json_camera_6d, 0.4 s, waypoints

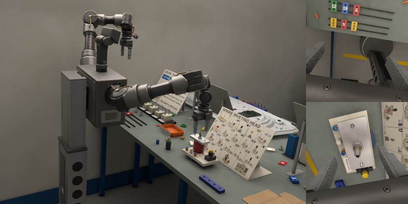R 277 161 2043, -8 94 32, 84 -11 54, 75. L -193 -329 2506, -7 95 32, 47 31 -82, 110. Base. Camera 961, 7 -95 -32
{"right": {"position": [0.277, 0.161, 2.043], "rotation": [-0.541, -0.313, 0.780, 0.837, -0.114, 0.535], "gripper": 0.075}, "left": {"position": [-0.193, -0.329, 2.506], "rotation": [0.878, -0.091, 0.470, 0.473, 0.313, -0.824], "gripper": 0.110}, "base": [0.000, 0.000, 0.000]}

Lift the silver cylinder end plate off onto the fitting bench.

{"right": {"position": [0.275, 0.209, 2.059], "rotation": [-0.530, -0.303, 0.792, 0.845, -0.112, 0.523], "gripper": 0.075}, "left": {"position": [-0.194, -0.329, 2.508], "rotation": [0.878, -0.091, 0.470, 0.474, 0.312, -0.824], "gripper": 0.110}, "base": [0.000, 0.000, 0.000]}
